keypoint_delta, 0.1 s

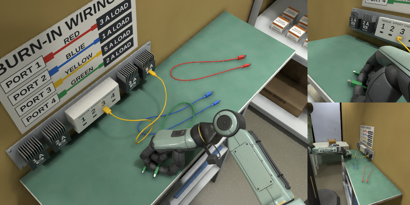R 11 927 395, -31 87 -37, -92 -17 36, 0, tips 23 43 128, 25 68 129, 8 52 89, -13 48 79. Base. Camera 928, 0 82 57, 100 0 0

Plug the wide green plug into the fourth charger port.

R498505499503500499503501499t500503498i500497499m500500496r500500496 B500500500
